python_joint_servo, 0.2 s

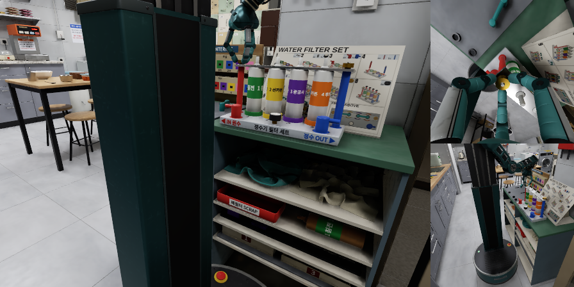R joints -113 33 67 40 -95 101, -171 422 975, 0 0 -100, 95 30 0, 27, tips 0 -21 151, 19 11 152, -20 12 153. Torso joints 824. Base. Camera 241 -335 983, -53 78 -35, 82 57 2
arm.servo_j([-1.964, 0.579, 1.178, 0.697, -1.655, 1.760])
arm.gripper.move(0.027)
arm.move_thumb(0.000, -0.021, 0.151)
arm.move_index(0.019, 0.011, 0.152)
arm.move_middle(-0.020, 0.012, 0.153)
torso.move(0.824)
base.move(0.000, 0.000, 0.000)

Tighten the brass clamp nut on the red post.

arm.servo_j([-1.964, 0.578, 1.177, 0.697, -1.654, 1.760])
arm.gripper.move(0.031)
arm.move_thumb(0.000, -0.023, 0.151)
arm.move_index(0.018, 0.011, 0.151)
arm.move_middle(-0.022, 0.013, 0.153)
